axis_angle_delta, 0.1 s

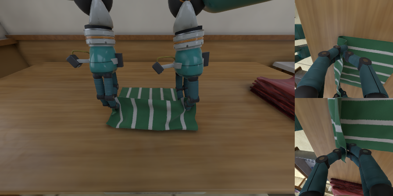R 407 -115 868, -19 -17 -97, 98 3 -20, 0, tips 0 -4 145, 12 3 147, -12 6 147. L 414 100 869, -19 -1 -98, 98 0 -19, 0, tips 0 -1 142, 12 2 145, -12 -9 144. Base. Head 0 38. Camera 194 0 1058, 79 0 -62, 0 -100 0

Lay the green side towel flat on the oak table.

right position: 1.0 0.0 -1.3; rotation: 0.44 0.88 -0.15 3.4; thumb: 0.0 2.7 -1.8; index: 0.0 -2.2 -1.3; middle: 0.0 -2.2 -1.2
left position: 1.1 -0.2 -1.3; rotation: 0.00 1.00 0.00 3.5; gripper: 0.0; thumb: 0.0 -2.0 -1.4; index: 0.0 1.9 -1.1; middle: 0.0 1.3 -0.6
base: 0.0 0.0 0.0
